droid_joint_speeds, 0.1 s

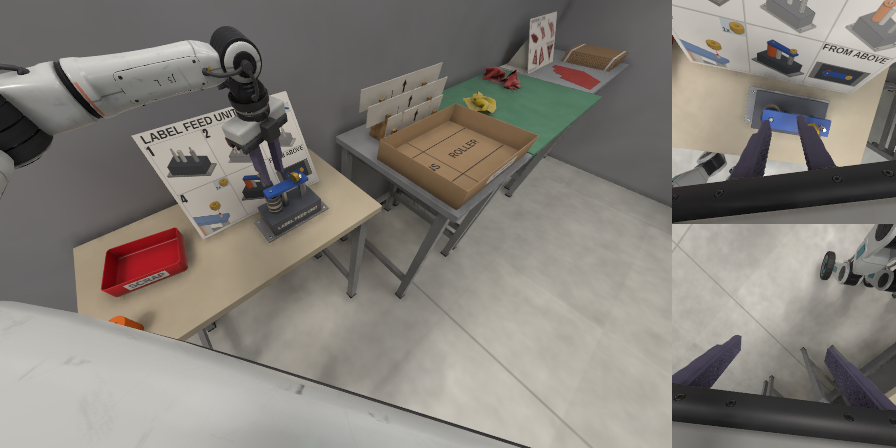R joints 148 -6 116 99 32 74 110, 334 -496 342, 0 0 -100, 0 100 0, 128. L joints 95 47 -92 87 -94 89 113, 550 289 182, 13 6 -99, 95 -30 10, 40. Torso joints 382. Camera 144 19 545, 61 15 -78, 24 -97 0

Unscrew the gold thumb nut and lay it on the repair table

[0.00, 0.00, 0.00, -0.01, 0.00, 0.00, 0.00, 0.00, 0.01, 0.05, -0.05, 0.26, -0.26, -0.13, -0.40, 0.64, 0.000]
